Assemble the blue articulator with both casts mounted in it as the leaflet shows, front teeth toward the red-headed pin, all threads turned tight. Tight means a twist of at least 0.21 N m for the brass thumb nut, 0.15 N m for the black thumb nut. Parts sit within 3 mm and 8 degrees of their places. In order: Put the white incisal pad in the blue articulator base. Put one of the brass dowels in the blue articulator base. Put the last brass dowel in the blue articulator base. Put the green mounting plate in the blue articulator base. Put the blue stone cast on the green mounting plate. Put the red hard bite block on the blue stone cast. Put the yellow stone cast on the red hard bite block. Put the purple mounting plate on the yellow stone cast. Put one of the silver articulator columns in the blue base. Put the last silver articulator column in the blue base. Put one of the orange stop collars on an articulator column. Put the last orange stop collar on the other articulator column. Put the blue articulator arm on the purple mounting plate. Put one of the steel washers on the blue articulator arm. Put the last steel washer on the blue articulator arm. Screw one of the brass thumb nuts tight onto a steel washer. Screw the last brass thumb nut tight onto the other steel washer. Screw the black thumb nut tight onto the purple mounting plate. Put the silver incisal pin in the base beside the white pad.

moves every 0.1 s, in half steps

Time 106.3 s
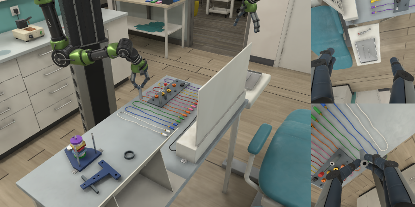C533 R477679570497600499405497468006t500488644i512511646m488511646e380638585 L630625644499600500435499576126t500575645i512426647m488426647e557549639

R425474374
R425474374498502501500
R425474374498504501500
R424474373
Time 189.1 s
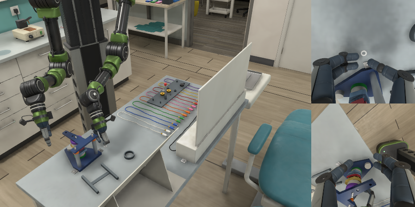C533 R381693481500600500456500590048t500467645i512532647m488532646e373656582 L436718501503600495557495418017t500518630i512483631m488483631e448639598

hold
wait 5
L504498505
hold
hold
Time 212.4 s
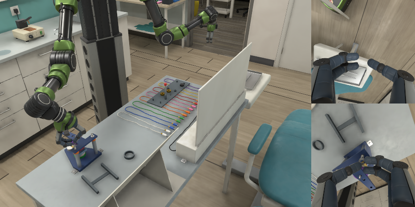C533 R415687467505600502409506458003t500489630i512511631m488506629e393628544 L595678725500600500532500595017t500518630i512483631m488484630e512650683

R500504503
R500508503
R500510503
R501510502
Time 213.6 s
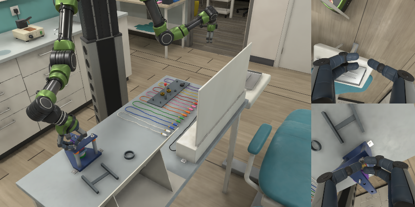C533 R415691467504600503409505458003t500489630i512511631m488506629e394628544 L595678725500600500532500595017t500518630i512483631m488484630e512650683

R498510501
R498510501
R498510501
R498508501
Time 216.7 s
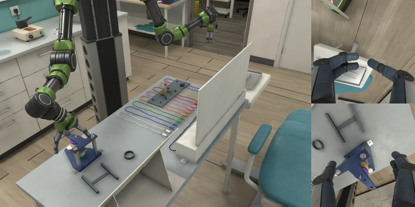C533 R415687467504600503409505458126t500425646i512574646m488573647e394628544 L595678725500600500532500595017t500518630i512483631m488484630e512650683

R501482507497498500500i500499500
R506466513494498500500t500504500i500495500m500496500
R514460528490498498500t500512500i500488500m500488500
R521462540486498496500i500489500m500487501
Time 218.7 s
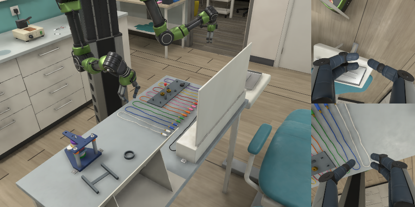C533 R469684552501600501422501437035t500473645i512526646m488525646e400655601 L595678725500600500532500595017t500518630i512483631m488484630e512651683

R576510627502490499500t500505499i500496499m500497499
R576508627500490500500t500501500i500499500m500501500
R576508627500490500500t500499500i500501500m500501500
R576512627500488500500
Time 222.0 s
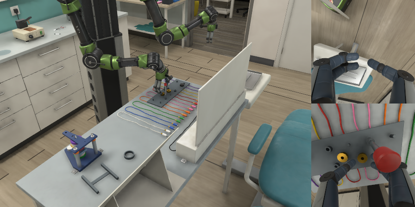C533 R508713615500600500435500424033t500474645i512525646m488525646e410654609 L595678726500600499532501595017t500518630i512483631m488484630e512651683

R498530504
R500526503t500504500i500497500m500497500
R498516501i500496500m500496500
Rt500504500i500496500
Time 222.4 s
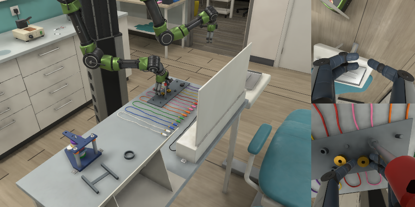C533 R508717616500600500435500424028t500477645i512523646m488522646e411654609 L595678726500600499532501595017t500518630i512483631m488484630e512651683

Rt500504500i500496500m500496500
R497500500t500504500i500496500m500496500
Rt500504500i500496500m500496500
Rt500501500i500499500m500499500
Rt500504498i500498499m500498499
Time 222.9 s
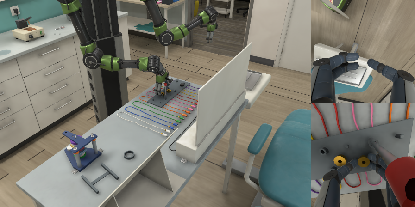C533 R508717616500600500435500424021t500481646i512519646m488518646e411654609 L595678726500600499532501595017t500518630i512483631m488484630e512651683

R497496500t500509497i500494498m500495498
R497478500t500512495i500491497m500492497
R495454497
R490428485500504500500i500490497m500491497
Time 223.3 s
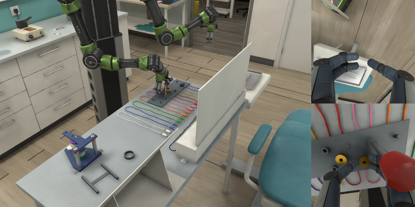C533 R508714615500600500435500424018t500484644i512519646m488518646e410654609 L595678725500600499532501595017t500518630i512483631m488484630e512651683

R479412470500508500500t500509497
R466406445500510500500
R452410423500512500500
R439420402500512500500
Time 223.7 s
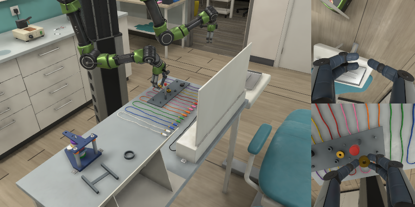C533 R503698607501600500431501428017t500483644i512518646m488517646e406655608 L595678726500600499532501595017t500518630i512483631m488484630e512651683

R430434389500514503500
R425448380500516503500
R423458374498518501500
R421466372498518501500
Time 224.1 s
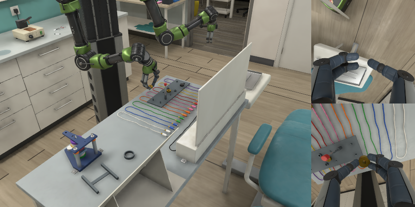C533 R490687586501600500424501435017t500483644i512518646m488517646e400655607 L595678725500600499532501595017t500518630i512483631m488484630e512651683

R420474371498518501500
R420480371498518501500
R420482368498518501500
R420484368498518501500
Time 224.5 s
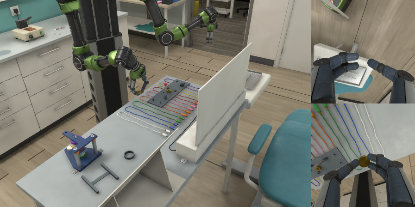C533 R476683563501600500417501444017t500483644i512518646m488517646e399655605 L595678726500600499532501595017t500518630i512483631m488484630e512651683

R420484368498518501500
R420484368498520501500
R420484368498520501500
R420484368498518501500
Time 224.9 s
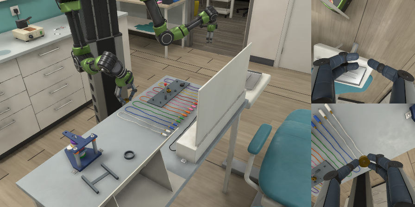C533 R462680539501600500411501454017t500483644i512518646m488517646e401654598 L595678725500600499532501595017t500518630i512483631m488484630e512651683

R419486369498518501500
R420484368498516501500
R420484368498516501500
R420484368498516501500
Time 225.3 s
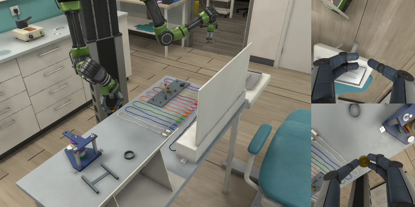C533 R448678515500600500407500464017t500483644i512518646m488517646e402651584 L595678725500600499532501595017t500518630i512483631m488484630e512650683

R420486371498514501500
R426490381500512500500
R435496398500510500500
R450510424498508501500
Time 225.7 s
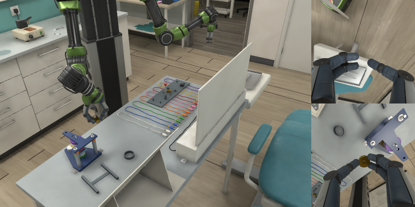C533 R435676493500600501404501472017t500483644i512518646m488517646e400645569 L595678725500600499532501595017t500518630i512483631m488484630e512650683

R465524448497506500500
R482536473
R491540489
R496528498
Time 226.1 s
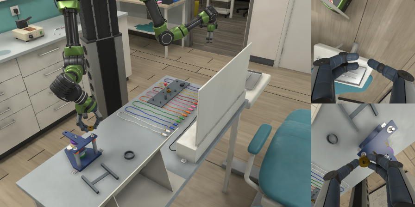C533 R430682486500600500403501474017t500483644i512518646m488517646e399643565 L595678725500600499532501595017t500518630i512483631m488484630e512651683

hold
R498502501
hold
hold
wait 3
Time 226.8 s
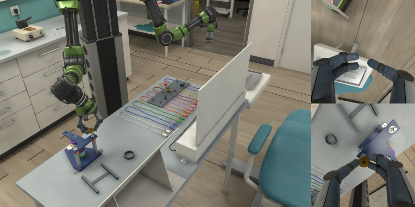C533 R430684486500600500403500474017t500483644i512518646m488517646e399644566 L595678725500600499532501595017t500518630i512483631m488484630e512651683

hold
R498500501498500501500
R500504503497500503500
R501508504
R501510504497500503500
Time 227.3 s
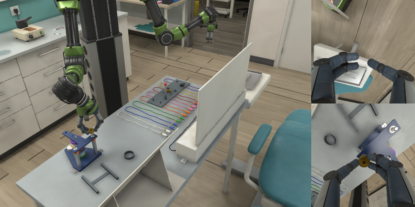C533 R430685486499600499403499474017t500483644i512518646m488517646e399644566 L595678725500600500532500595017t500518630i512483631m488484630e512651683

R500508503
R498506501t500509497i500490496
hold
R497502500
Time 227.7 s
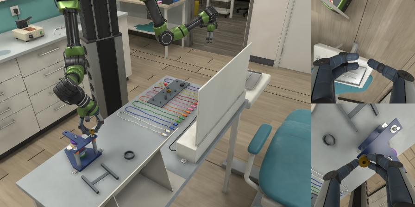C533 R431686487498600498403498474017t500483644i512518646m488517646e399645567 L595678725500600499532501595017t500518630i512483631m488484630e512651683

R497504500
R497508500
R498510501
R498510501
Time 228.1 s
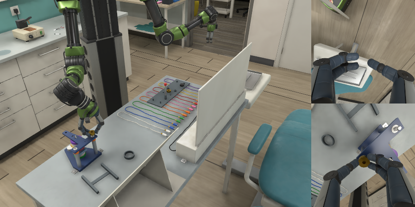C533 R430687487498600498403498474017t500483644i512518646m488517646e399645567 L595678725500600499532501595017t500518630i512483631m488484630e512651683

R498508501
hold
hold
hold
hold
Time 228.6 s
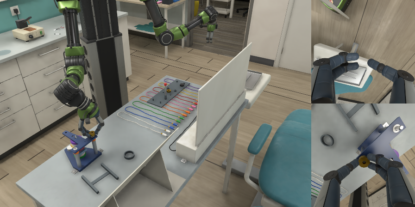C533 R430689487498600498403498474017t500483644i512517646m488517646e399645567 L595678725500600499532501595017t500518630i512483631m488484630e512651683

R496498498503512497500t500516493i500485494m500486495
R493500498505528496500t500523489i500480491m500481492
R493500498503564497500t500524488i500479491m500480492
R494500500500600500500i500481492m500481492
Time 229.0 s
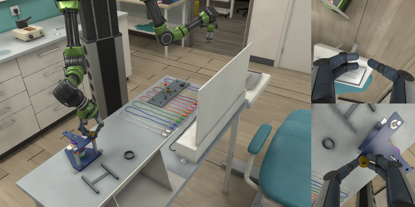C533 R430689486499600500400499491016t500483644i512516645m488516645e399646569 L595678726500600499532501595017t500518630i512483631m488484630e512650683

R494500500500624500500t500524489m500482493
R493500501499632498500t500523489i500482493m500483493
R494500502497634500500
R494500502497626500500t500517493i500487495m500487495
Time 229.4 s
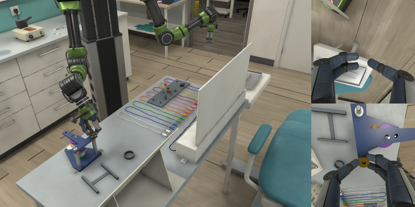C533 R430689486500600501424499564016t500483644i512516645m488515645e399650580 L595678726500600500532501595017t500518630i512483631m488484630e512651683

R497500503497586500500t500506498i500495499m500496499
R497502503497534500500t500499500i500501500m500501500
R497504503498468501500t500498500i500502500m500502500
R496504501501416502500t500498500i500503500m500503500
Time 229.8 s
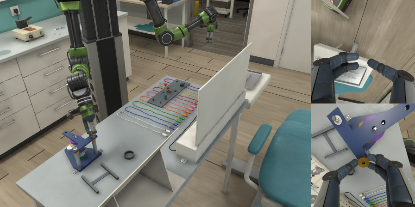C533 R430689486500600500446500584020t500480645i512517645m488517645e399651583 L595678726500600499532501595017t500518630i512483631m488484630e512650683

R497502500500384500500t500499500i500503500m500503500
R497500500500372497500i500502500
R498498501500370497500t500500499
R497496500500372497500t500499500i500498501m500498501
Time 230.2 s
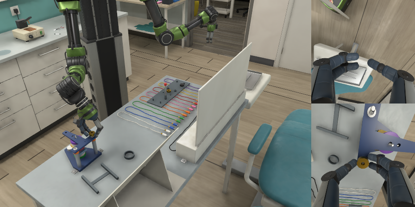C533 R430690486499600500403499524024t500478645i512519645m488519646e398648575 L595678725500600500532500595017t500518630i512483631m488484630e512651683

R497496500502372499500
R500498500502386499500t500498501i500497501m500497501
R500498500502460499500t500503500i500499500m500499500
R498498501502546499500t500515495i500490496m500490496
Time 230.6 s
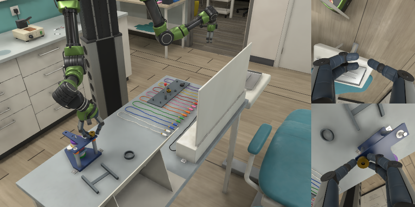C533 R430690486500600500408500461024t500477645i512518647m488517647e399643564 L595678725500600500532500595017t500518630i512483631m488484630e512650683

R497498503500606500500t500527488i500481492m500481492
R497498503500626500500t500532482i500476489m500475488
R497496503500630500500t500530484i500478490
R497496503497630500500t500530484i500478490
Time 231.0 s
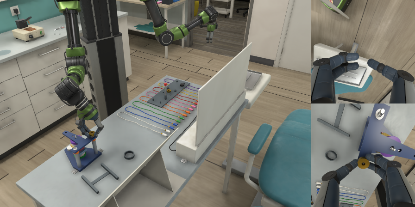C533 R430690486499600501405499530016t500482643i512514645m488515645e398648575 L595678725500600499532500595017t500518630i512483631m488484630e512651683

R497496503497630500500
R497496503497622500500t500523490i500483493m500482493
R498494501496584498500t500508497i500494498m500494498
R500496503497534500500t500499500i500501500m500501500
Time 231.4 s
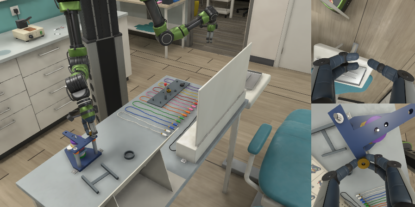C533 R430690486500600501448499585017t500481644i512514645m488515646e399651583 L595678725500600500532500595017t500518630i512483631m488484630e512651683

R500496503497468500500t500498500i500502500m500502500
R498496501500416500500t500498500i500503500m500503500
R497498500500384500500m500502500
R499498498499374498500
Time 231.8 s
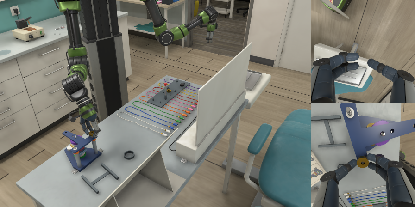C533 R430689487499600501420499560023t500478644i512517646m488518646e398650580 L595678725500600499532501595017t500518630i512483631m488484630e512650683

R499498498500372497500
R497498500500372497500t500497501i500498501m500498501
R497498500502372499500t500509498i500492498m500492498
R497498500502386499500t500522491i500483493m500482493
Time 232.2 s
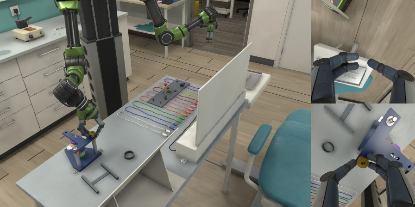C533 R430690487499600500401499484022t500477644i512516646m488517646e399645568 L595678725500600499532501595017t500518630i512483631m488484630e512650683

R499498498502462499500t500533483i500476488m500475488
R499498498500546500500t500530484i500477489
R497496500500606500500t500530485i500477490m500475488
R496496501500626500500t500529485
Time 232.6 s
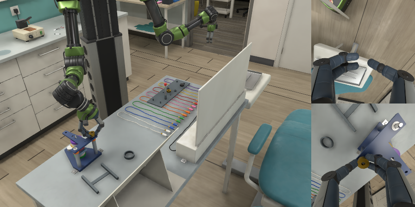C533 R430690486499600500402499481016t500482643i512514644m488515645e399646569 L595678725500600500532500595017t500518630i512483631m488484630e512651683

R498496501499630498500
R498496501497630500500
R498496501497630500500
R498496501497622500500t500522490i500483493m500481492
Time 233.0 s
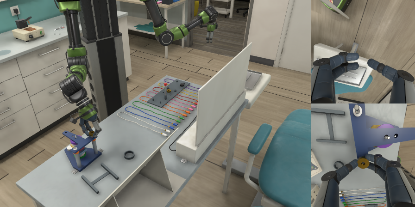C533 R430690486499600501424499565016t500482643i512514645m488515645e398650580 L595678725500600500532500595017t500518630i512483631m488484630e512651683

R498496501497584500500t500508497i500494498m500493498
R498496501497534500500t500499500i500501500m500501500
R498496501497468500500t500498500i500502500m500502500
R497498500500416500500t500498500i500502500
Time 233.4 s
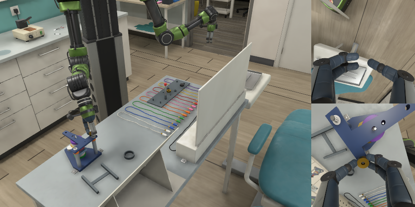C533 R430690486500600501446499584021t500479644i512516646m488517646e399651583 L595678725500600499532501595017t500518630i512483631m488484630e512651683

R497498500500384500500m500501500
R497498500499374498500
R499498498500372497500
R499498498500372497500t500500502i500502501m500499501
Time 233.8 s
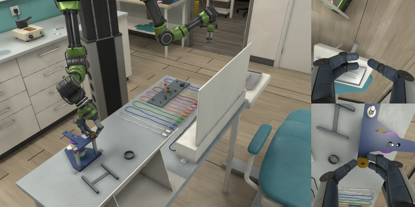C533 R430689486499600500403499524023t500478643i512517646m488518646e398648575 L595678725500600499532501595017t500518630i512483631m488484630e512650683

R497498500502372499500t500501502m500501501
R498498501502386499500
R498498501502460499500t500504501
R498498501502546499500t500502500m500499500
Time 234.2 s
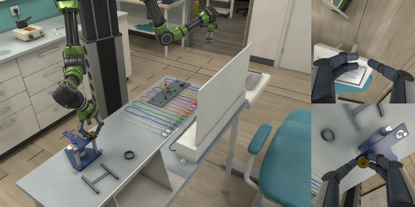C533 R430689486500600500408500461023t500479646i512519647m488519647e399643565 L595678725500600500532500595017t500518630i512483631m488484630e512650683

R497498503500606500500t500511496i500491497m500489497
R497498503500626500500t500518492i500485495m500484494
R497498503500628500500
R497498500499630498500t500518492i500486495m500486494
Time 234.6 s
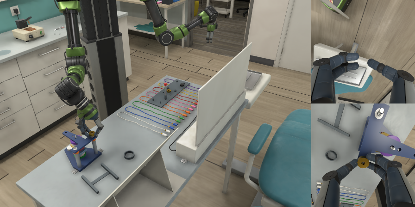C533 R430690486499600501405499530017t500481645i512516646m488515646e398648575 L595678726500600499532501595017t500518630i512483631m488484630e512651683

R497498500497630500500t500519492i500485495m500486495
R498496501497622500500t500515494i500489496m500489496
R498496501497582500500t500505499i500496499m500496499
R498496501497532500500t500499500i500501500m500501500
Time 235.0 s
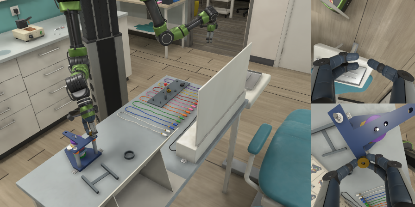C533 R430690486500600501449499586018t500481645i512516646m488515646e399651583 L595678725500600500532500595017t500518630i512483631m488484630e512651683

R498498501498466501500t500498500i500502500m500502500
R497498500498416501500t500497500i500503500m500503500
R497498500500384500500t500497500i500503500m500503500
R497498500499374498500m500503500
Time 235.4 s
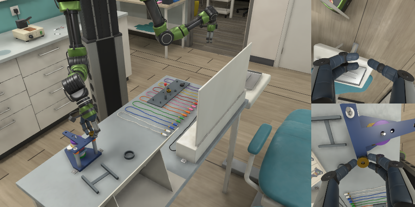C533 R430689487499600500420499560024t500477645i512519646m488518646e398650580 L595678726500600499532501595017t500518630i512483631m488484630e512650683

R499498498500370497500
R497500500502370499500t500504500i500496500m500498500
R497498500502372499500
R497498500502380499500t500504500
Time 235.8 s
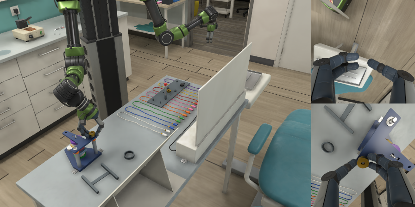C533 R430690486499600499401499484023t500478645i512518646m488518646e399645568 L595678725500600499532501595017t500518630i512483631m488484630e512650683

R498496501502416499500t500501500i500500499m500499500
Rt500513495i500492497m500491497
Rt500524489i500483493m500482493
Rt500521491i500484494m500484493
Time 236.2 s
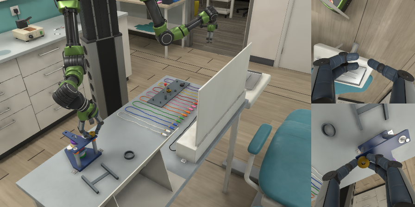C533 R430689486500600500414500449018t500481644i512516646m488516646e400642563 L595678725500600500532500595017t500518630i512483631m488484630e512651683

Rm500484494
R497498500500508500500t500522490i500483493m500482492
R497498500500544500500t500520491i500484494m500484493
R496498501500588500500t500517493i500487495m500486494
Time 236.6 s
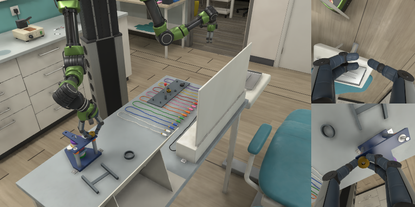C533 R430690486499600500410499456016t500481644i512515645m488515646e400643564 L595678725500600500532501595017t500518630i512483631m488484630e512651683

R496498501500618500500t500518492i500487495
R496498501499628498500t500521491i500485494m500484493
R497498503499630498500t500523489i500483493m500482492
R497498503499630498500t500525488i500482492m500481491
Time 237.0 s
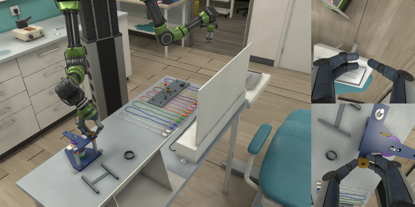C533 R430690486499600501405499530016t500481644i512515645m488515646e398648575 L595678725500600500532501595017t500518630i512483631m488484630e512651683

R497498503499630498500m500481492
R498496501497622500500t500519492i500486495m500486494
R498496501497584500500t500506498i500495499m500495499
R498496501497534500500t500499500i500501500m500501500
